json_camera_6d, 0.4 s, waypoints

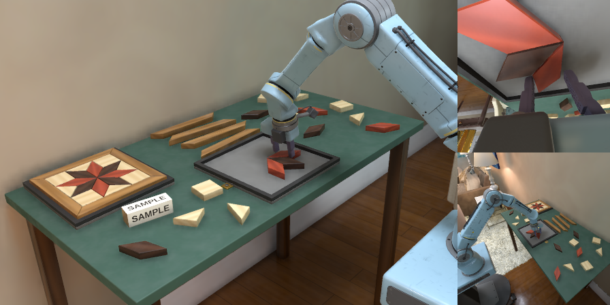R 169 -1 1400, 19 81 56, -70 -29 66, 45. Base. Camera 659, -4 -90 -44
{"arm": {"position": [0.169, -0.001, 1.400], "rotation": [-0.691, 0.515, -0.508, -0.698, -0.289, 0.656], "gripper": 0.045}, "base": [0.000, 0.000, 0.000]}

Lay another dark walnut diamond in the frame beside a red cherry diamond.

{"arm": {"position": [0.243, -0.070, 1.499], "rotation": [-0.542, 0.456, -0.706, -0.834, -0.193, 0.517], "gripper": 0.052}, "base": [0.000, 0.000, 0.000]}
